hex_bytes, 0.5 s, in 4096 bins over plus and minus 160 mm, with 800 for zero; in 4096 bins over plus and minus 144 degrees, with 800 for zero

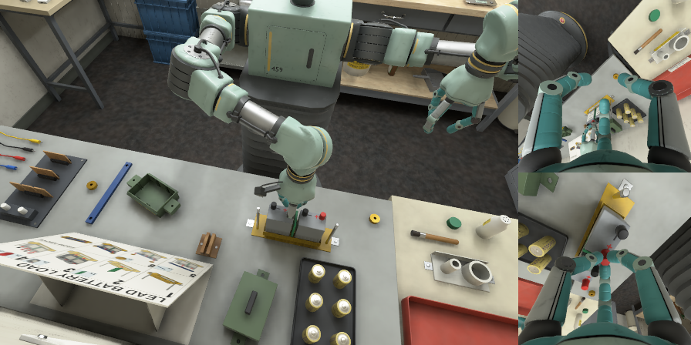R 98 640 344, 0 100 0, 22 0 98, 9, tips 0 -11 146, 11 6 146, -11 7 146. L 448 477 488, 0 100 0, 88 0 -47, 46, tips 0 31 146, 26 -15 146, -27 -16 146. Base. Camera 776, 2 82 57, 100 -2 0

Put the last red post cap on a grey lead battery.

8077FF853800800800FFF800800800800800800800800800800800800800800800ADF800800800800800800800800800800800800
